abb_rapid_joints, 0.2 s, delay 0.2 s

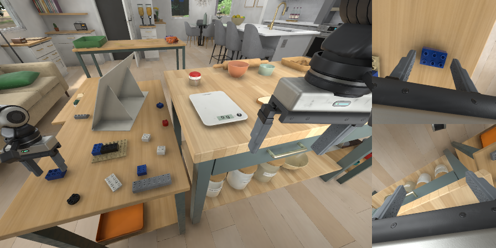R joints 106 53 -74 130 -63 105 -98, 291 -180 269, 0 0 -100, 0 100 0, 110. L joints 80 80 -95 89 93 -84 24, 361 478 39, -17 -5 -98, -27 96 0, 64. Torso joints 329. Base. Camera 125 2 461, 76 2 -65, 3 -100 0
T_ROB_R: MoveAbsJ [106.2,53.3,-73.5,129.9,-62.8,105.5,-98.2], vmax, fine, tool0;
T_ROB_R: g_MoveTo 110.0;
T_ROB_L: MoveAbsJ [79.8,80.4,-94.7,89.3,92.6,-84.3,24.0], vmax, fine, tool0;
T_ROB_L: g_MoveTo 64.4;
Set_torso [328.6];
Set_base [0.0,0.0,0.0];

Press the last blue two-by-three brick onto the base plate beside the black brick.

T_ROB_R: MoveAbsJ [106.0,53.3,-73.6,130.0,-63.0,105.3,-98.2], vmax, fine, tool0;
T_ROB_L: MoveAbsJ [79.8,79.3,-98.4,87.9,92.9,-80.6,23.4], vmax, fine, tool0;
T_ROB_L: g_MoveTo 24.4;
Set_torso [330.1];
